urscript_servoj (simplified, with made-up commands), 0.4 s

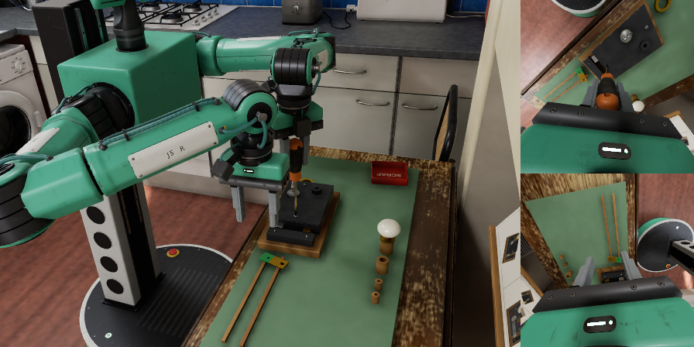R joints 111 66 -94 109 103 -101 -48, 518 -372 971, 1 0 -100, -100 -3 -1, 50. L joints 96 -2 -78 83 95 -102 -141, 518 -142 959, 0 0 -100, 73 68 0, 31. Torso joints 480. Base. Camera 786 -1013 1469, -32 80 -51, 94 35 -5
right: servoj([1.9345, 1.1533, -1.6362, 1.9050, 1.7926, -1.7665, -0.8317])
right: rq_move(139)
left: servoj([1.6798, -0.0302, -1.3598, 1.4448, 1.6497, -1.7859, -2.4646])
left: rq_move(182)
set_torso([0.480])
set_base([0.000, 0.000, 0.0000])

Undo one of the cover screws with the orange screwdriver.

right: servoj([1.9366, 1.1517, -1.6349, 1.9012, 1.7948, -1.7697, -0.8332])
left: servoj([1.6955, -0.0263, -1.3846, 1.4421, 1.6730, -1.7591, -1.5852])
left: rq_move(255)
set_torso([0.478])
set_base([0.000, 0.000, -0.0003])
